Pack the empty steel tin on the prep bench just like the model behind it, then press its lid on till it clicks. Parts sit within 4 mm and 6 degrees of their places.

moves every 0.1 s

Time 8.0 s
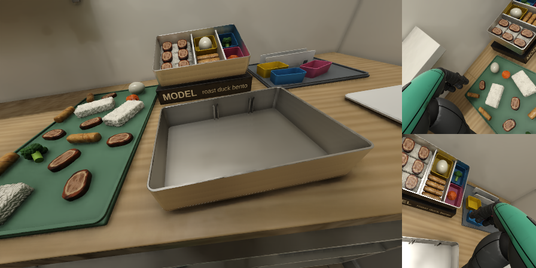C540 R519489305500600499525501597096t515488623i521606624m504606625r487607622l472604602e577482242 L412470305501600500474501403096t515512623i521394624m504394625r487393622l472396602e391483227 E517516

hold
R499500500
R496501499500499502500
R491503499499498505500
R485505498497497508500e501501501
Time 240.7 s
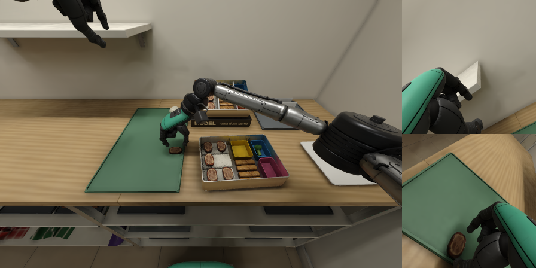C543 R477586330499600499400499493030t515515625i515575626m507544572r490541563l478539557e574547294 L444509342500582558503558419020t516478624i515428626m506457574r490460566l479461560e380518250 E500534

R499487499t500502500i500497500
Rt500503500i500496500m500500503r500499503l500500502
R500500500t500505500i500494500
Rt500505500i500494500
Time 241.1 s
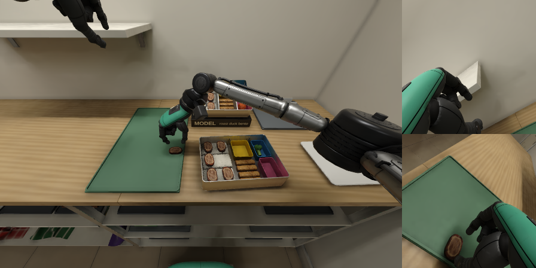C543 R477584330499600499400499493023t515519625i515570626m507544574r491540566l478539559e573546294 L444509342500582558503558419020t516478624i515428626m506457574r490460566l479461560e380518249 E500534

Rt500505500i500494500
Rt500505500i501494500
Rt500505500i501494500
Rt500506500i501494500
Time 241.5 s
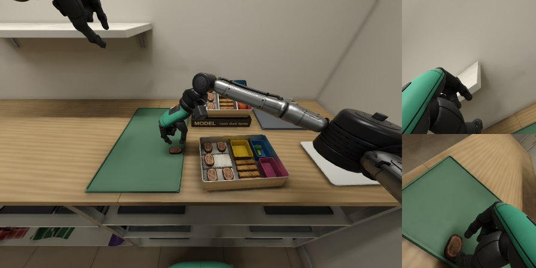C543 R477584330499600499400499493014t515524625i516563626m507544575r491540566l478539559e573546294 L444509342500582558503558419020t516478624i515428626m506457574r490460566l479461560e380518250 E500534

R500497500t500506500i500494500
R500493500t499506500i500494500
R500488500t500506500i501494500
R500486499t500502500i500499500
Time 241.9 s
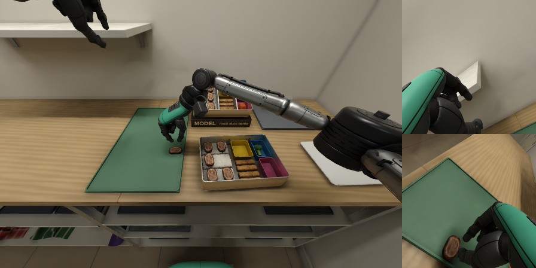C543 R477581330499600499400499493003t515532625i516556626m507544575r491540566l478539559e573545294 L444509342500582558503558419020t516478624i515428626m506457574r490460566l479461560e380518250 E500534

R499490500t500495499i499511499
R497496501t500488499i499518499
R497500501t500484500i499521500
Rt500482500i500520500
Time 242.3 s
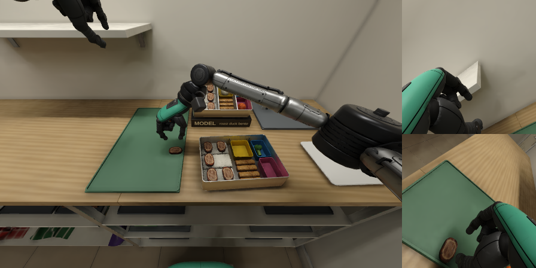C543 R476579330499600499400499493026t515519624i515575626m507544575r491540566l478539559e572544295 L444509342500582558503558419020t516478624i515428626m506457574r490460566l479461560e380518249 E500534

Rt500487500
Rt500492500i500507500
hold
hold
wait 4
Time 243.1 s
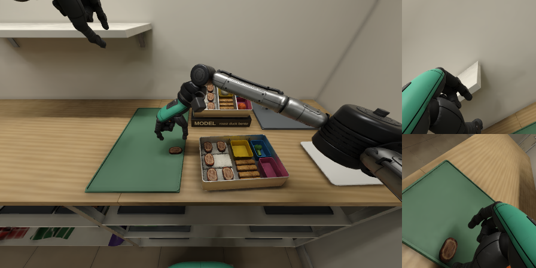C543 R476580330499600499400499493042t515508624i515585626m507544575r491540566l478539559e572544295 L444509342500582558503558419020t516478624i515428626m506457574r490460566l479461560e380518250 E500534

R502506499499501500500
R504513499499502501500
R503519499
R501521500
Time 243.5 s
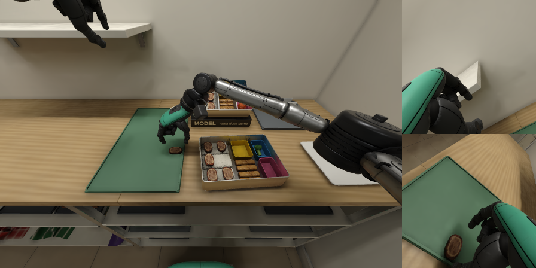C543 R477585330498600498400498495042t515508624i515585626m507544575r491540566l478539559e574546294 L444509342500582558503558419020t516478624i515428626m506457574r490460566l479461560e380518250 E500534

R500524499
R500523499
R500519499
R500512500e500502499
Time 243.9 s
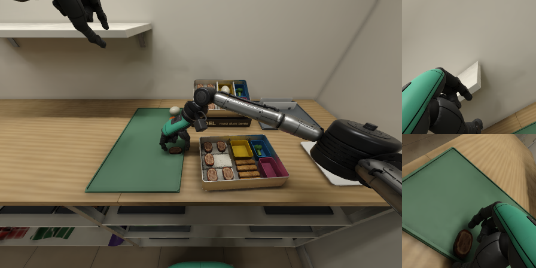C543 R477594330498600498400498495042t515508624i515585626m507544575r491540566l478539559e574551293 L444509342500582558503558419020t516478624i515428626m506457574r490460566l479461560e380518249 E500534

R500506500
hold
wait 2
Rt500505500i500498500
Rt500507500i500496500
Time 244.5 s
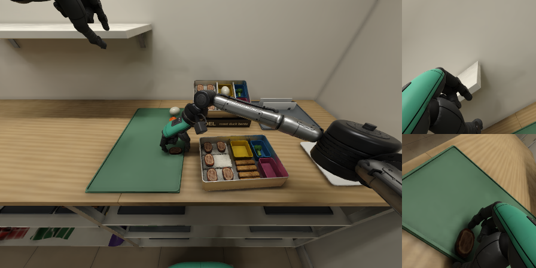C542 R477595330498600498400498495041t515509624i515585626m507544575r491540566l478539559e574551293 L444509342500582558503558419020t516478624i515428626m506457574r490460566l479461560e380518250 E500534

hold
Rt500504500i500496500
Rt500498500i500495500
hold
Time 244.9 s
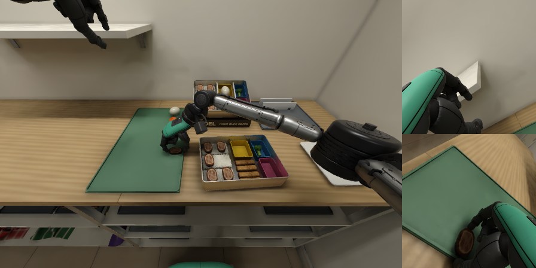C542 R477595330498600498400498495034t515513625i515581626m507544575r491540566l478539559e574551293 L444509342500582558503558419020t516478624i515428626m506457574r490460566l479461560e380518250 E500534

Ri500495500
Ri500495500
Ri500499500
Rt500502500i500498500m500500499r500500499
Rt500503500i500497500m500500498r499501498l501500499
Rm500500497
Rt500503500r500500498l500500498
Rl500500499
Rr500500499
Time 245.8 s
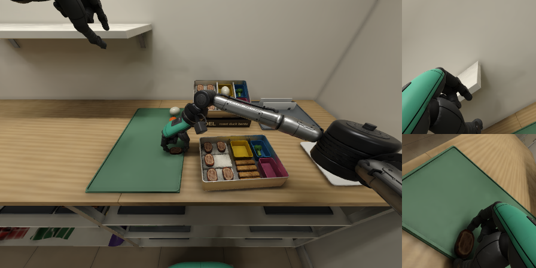C542 R477595330498600498400498495033t515514625i515579626m507544572r490540564l479539558e574551293 L444509342500582558503558419020t516478624i515428626m506457574r490460566l479461560e380518250 E500534

hold
hold
R500495500
R500488500
R500479500500500499500
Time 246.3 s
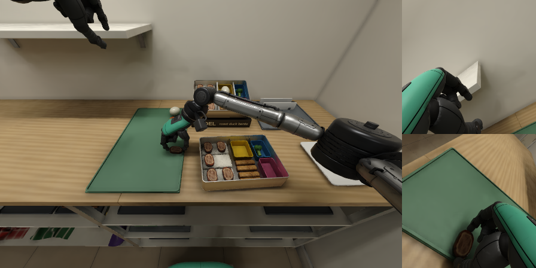C542 R477592330498600498400498495030t515515625i515577626m507544572r490540564l479539558e574550293 L444509342500582558503558419020t516478624i515428626m506457574r490460566l479461560e380518249 E500534

R500473499t500502500i500496500
R500475499t500503500
Ri500497500
R500497500t500503500i500495500m499500503r500500503l500500502
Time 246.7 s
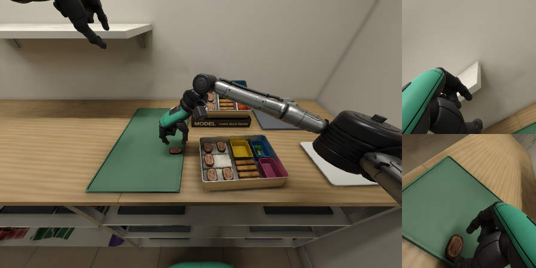C542 R477585330499600498400499495026t515518625i515573626m507544572r490540564l479539558e574546294 L444509342500582558503558419020t516478624i515428626m506457574r490460566l479461560e380518250 E500534

Rt500505500i500493500
Rt500505500i500493500r500500502
Rt500505500i501493500
Rt500505500i501493500
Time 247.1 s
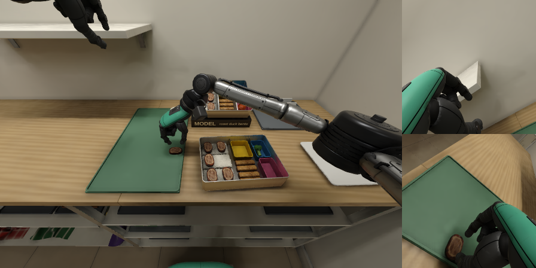C542 R477585330499600498400499495016t515523625i516565626m506544574r490540566l478539559e574546294 L444509342500582558503558419020t516478624i515428626m506457574r490460566l479461560e380518250 E500534

Rt500505500i501493500
Rt500505500i500493500
R500497500t499505500i500493500
R500493500t500505500i501493500
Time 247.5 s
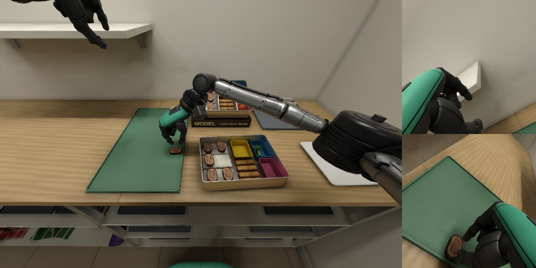C542 R477584330499600498400499495007t515529625i516557626m506544574r490540566l478539560e573546294 L444509342500582558503558419020t516478624i515428626m506457574r490460566l479461560e380518250 E500534

R500489499t500505500i501493499
R500487499t500505500i500496499
R499489500t500498500i498512500
R497494502501498500500t500491500i498521501
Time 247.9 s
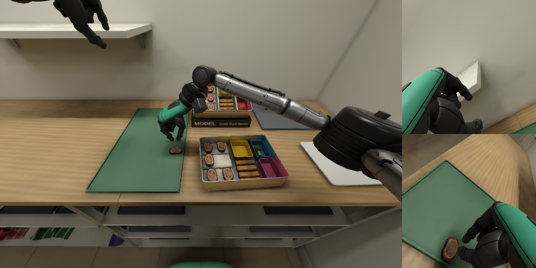C542 R477580330499600498400499495004t515532625i516558626m506544575r490540566l478539560e573545294 L444509342500582558503558419020t516478624i515428626m506457574r490460566l479461560e380518250 E500534

R497499502t500485500i499521501
Rt500483500i500519499
Rt500483500i500516499
hold
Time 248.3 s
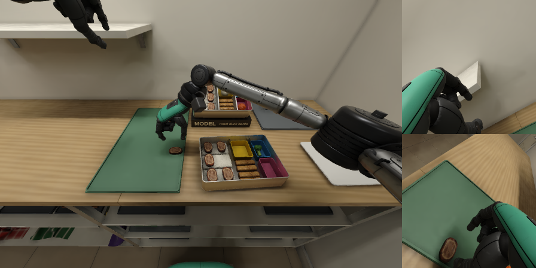C542 R476580331499600499400499493036t515512625i515582626m506544575r490540566l478539560e572544295 L444509342500582558503558419020t516478624i515428626m506457574r490460566l479461560e380518250 E500534

hold
hold
hold
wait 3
R501506499
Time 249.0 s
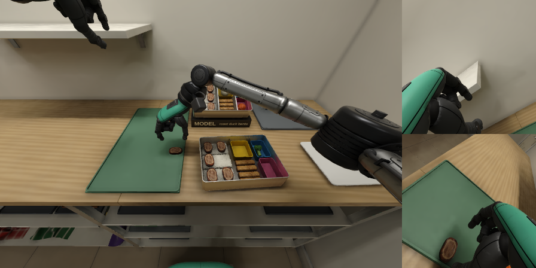C542 R476580331499600499400499493042t515508625i515585626m506544575r490540566l478539560e572544295 L444509342500582558503558419020t516478624i515428626m506457574r490460566l479461560e380518250 E500534

R503513499499501501500
R503519499
R502522500
R500524499
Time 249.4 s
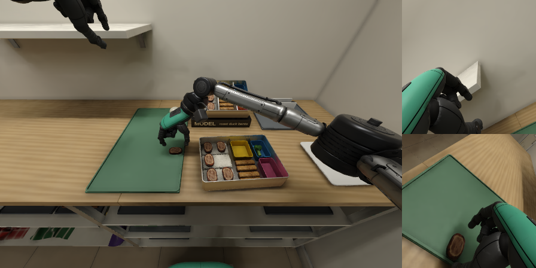C542 R477588330498600498400498494042t515508625i515585626m506544575r490540566l478539560e573548294 L444509342500582558503558419020t516478624i515428626m506457574r490460566l479461560e380518250 E500534

R500524499
R500518500
R500513500e500502499
R500506500
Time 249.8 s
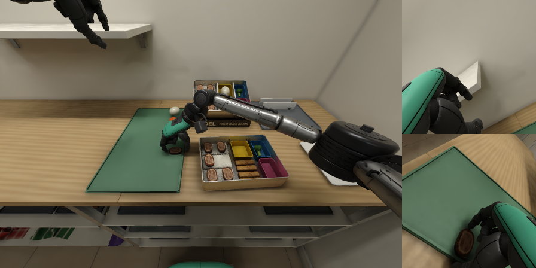C542 R477595330498600498400498494042t515508625i515585626m506544575r490540566l478539560e573552293 L444509342500582558503558419020t516478624i515428626m506457574r490460566l479461560e380518250 E500534

hold
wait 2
Rt500501500i500498500
Rt500504500i500496500
hold
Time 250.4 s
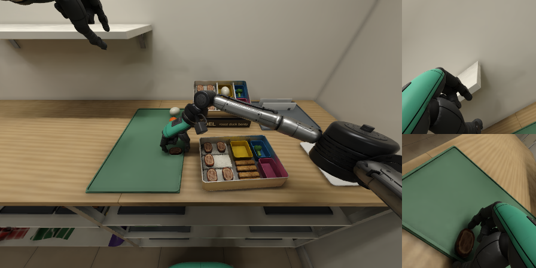C542 R477595330498600498400498494039t515510625i515584626m506544575r490540566l478539560e574552293 L444510342500582558503558419020t516478624i515428626m506457574r490460566l479461560e380518250 E500534

Ri500495500
Rt500503500i500495500
hold
Rt500503500i500495500
Rt500498500i500495500
hold
Ri500495500
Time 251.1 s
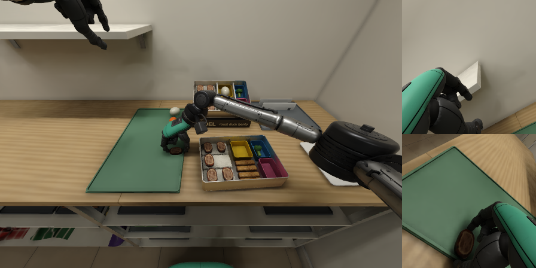C542 R477595330498600498400497494036t515511625i515579626m506544574r490540566l478539560e574552293 L444510342500582558503558419020t516478624i515428626m506457574r490460566l479461560e380518250 E500534

Rt500502500i500498500
Rm500500498r500500499l501500499
Ri501497500r500500498l501500498
Rt500502500m501500498
Rr500500498
Rm500500499
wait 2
R500495500
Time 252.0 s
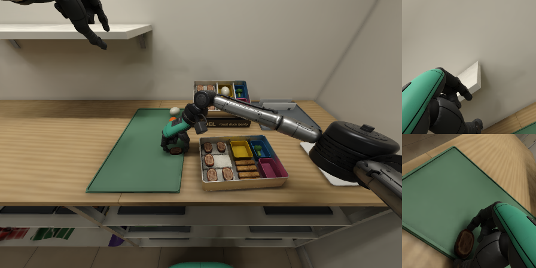C542 R477595330498600498400497494034t515513625i515579626m506544572r490540564l479539558e574552293 L444510342500582558503558419020t516478624i515428626m506457574r490460566l479461560e380518250 E500534

R500488500
R500478500501499499500
R500473499t500502499i500496499
R500476499500500499500t500503499
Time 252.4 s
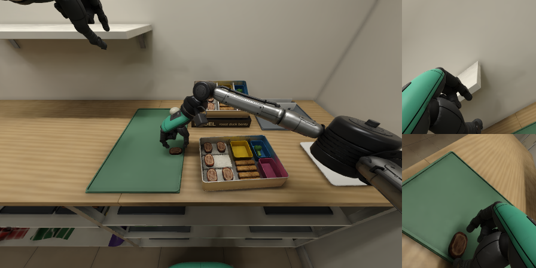C542 R477588330499600499400499494031t515514625i516576626m506544572r490540564l479539557e573548294 L444510342500582558503558419020t516478624i515428626m506457574r490460566l479461560e380518250 E500534

hold
Rt500502500i500498500m500500503r500500503l500500502
Rt500504500i500497500
Rr500500502
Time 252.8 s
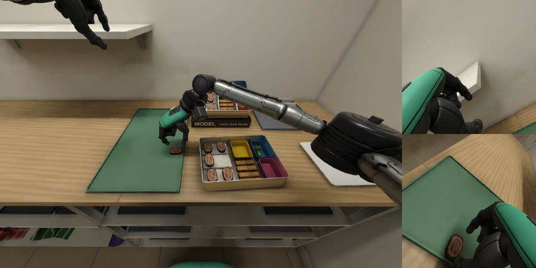C542 R477585330499600498400499494026t515517624i516573625m506544574r490540566l479539559e573547294 L444510342500582558503558419020t516478624i515428626m506457574r490460566l479461560e380518250 E500534

Rt499504500i499497500
Rt499504500i499497500
Ri500497500
R500499500t500504500i500496500
